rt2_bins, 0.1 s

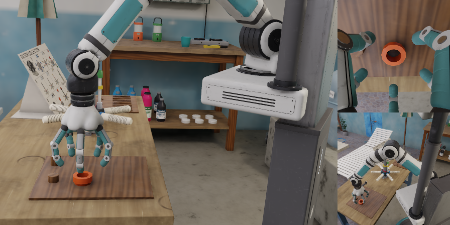R 377 471 67, 0 0 -100, -94 33 0, 97, tips 0 -57 146, 53 -17 146, 33 46 146, -34 46 146, -54 -18 146. Base. Camera -267 1235 482, 44 -85 -27, -88 -47 6

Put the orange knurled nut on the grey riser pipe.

0 127 129 127 128 128 128 97 128 128 128 128 128 128 128 128 128 128 128 128 128 128 128 128 128 128
